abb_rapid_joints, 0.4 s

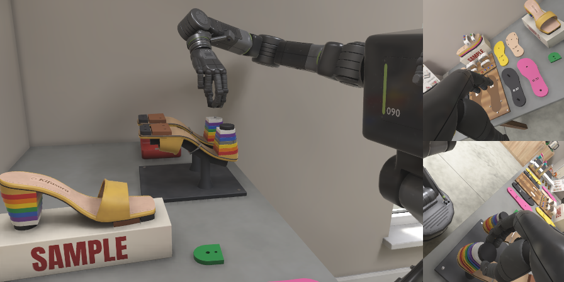R joints 114 77 -93 98 132 -90 -70, 390 -344 193, 0 2 -100, -9 100 2, 29, tips 15 21 124, 24 65 126, 6 65 125, -10 41 60, -21 40 54. L joints 120 71 -59 133 100 -106 63, 325 264 315, 0 0 -100, -100 0 0, 96, tips 15 12 123, 21 -106 124, 4 -106 125, -13 -107 122, -28 -104 102. Torso joints 217. Base. Camera 708 535 343, -32 -91 -27, -94 33 1
T_ROB_R: MoveAbsJ [113.8,77.1,-93.1,97.9,131.8,-90.5,-69.7], vmax, fine, tool0;
T_ROB_R: g_MoveTo 29.3;
T_ROB_R: Set_thumb [14.9,20.6,124.4];
T_ROB_R: Set_index [23.7,65.3,125.6];
T_ROB_R: Set_middle [6.3,64.5,125.1];
T_ROB_R: Set_ring [-9.6,41.3,60.3];
T_ROB_R: Set_little [-21.4,40.3,54.4];
T_ROB_L: MoveAbsJ [119.9,70.8,-58.8,133.3,99.5,-106.4,62.6], vmax, fine, tool0;
T_ROB_L: g_MoveTo 96.0;
T_ROB_L: Set_thumb [15.1,12.0,123.1];
T_ROB_L: Set_index [21.1,-105.7,124.2];
T_ROB_L: Set_middle [4.0,-106.2,125.3];
T_ROB_L: Set_ring [-12.5,-106.9,121.5];
T_ROB_L: Set_little [-28.1,-104.4,102.2];
Set_torso [216.7];
Set_base [0.0,0.0,0.0];

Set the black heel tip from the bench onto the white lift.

T_ROB_R: MoveAbsJ [111.1,75.8,-93.6,98.2,131.9,-89.6,-73.5], vmax, fine, tool0;
T_ROB_R: g_MoveTo 14.4;
T_ROB_R: Set_thumb [15.7,27.6,123.4];
T_ROB_R: Set_index [23.2,62.1,124.3];
T_ROB_R: Set_middle [6.3,62.6,124.4];
T_ROB_R: Set_ring [-9.7,41.4,60.2];
T_ROB_R: Set_little [-21.1,40.3,54.2];
Set_base [-0.1,0.0,0.0];
